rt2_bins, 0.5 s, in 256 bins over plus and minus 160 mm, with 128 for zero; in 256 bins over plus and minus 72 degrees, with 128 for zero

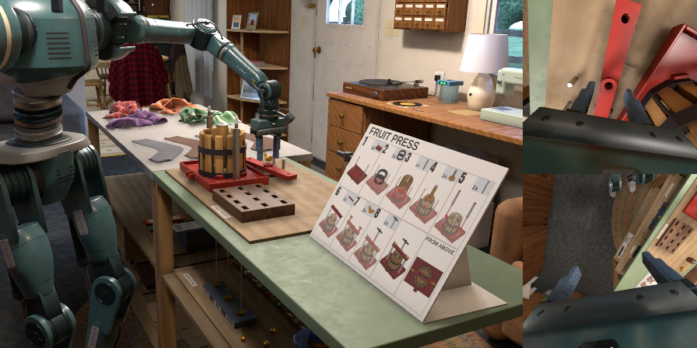R 382 -249 520, 0 0 -100, 0 100 0, 110. L 436 487 68, 0 -1 -100, -49 -87 1, 52. Base. Camera 1194 -1125 519, -42 86 -28, 90 44 1

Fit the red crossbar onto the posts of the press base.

0 128 128 128 128 128 128 0 129 129 121 129 128 128 134 128 128 128
